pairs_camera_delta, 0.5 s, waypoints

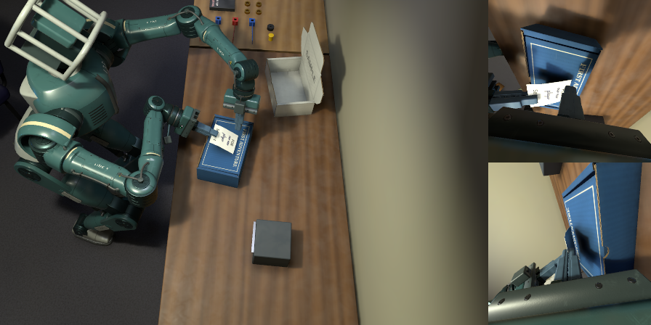R -100 -95 1524, 89 39 22, -38 42 82, 0. L -18 -122 1535, -12 76 64, 97 22 -7, 0. Base. Camera 1374, 6 -52 -85

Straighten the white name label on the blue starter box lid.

R: position x=-4 y=+12 z=+22 rotation rx=-1.3 ry=+5.3 rz=-3.7 | L: position x=-13 y=+50 z=-2 rotation rx=+0.4 ry=-0.1 rz=+0.1 grip=+1 | base forward=+0 left=+0 turn_left=+0.0
